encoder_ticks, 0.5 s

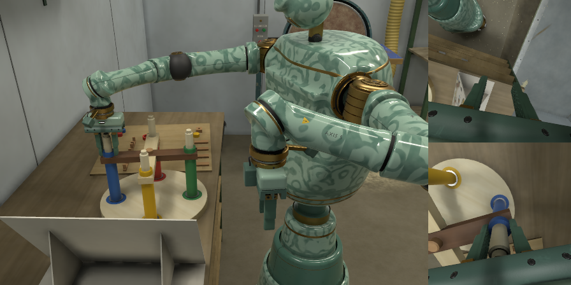R joints 91 19 -85 47 121 -110 -6, 624 -202 205, 0 1 -100, 94 -35 0, 34. L joints 101 76 -83 118 143 -127 -110, 378 372 294, -1 1 -100, 31 95 1, 44. Torso joints 390. Base. Camera 686 926 769, -30 -84 -45, -94 35 -2
3085,2262,1083,2584,3419,802,1977,34,3197,2915,1104,3387,3670,602,792,44,390,0,0,2048

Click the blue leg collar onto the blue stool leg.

3094,2261,1055,2577,3436,817,1965,49,3196,2915,1104,3387,3668,603,791,45,390,0,0,2048
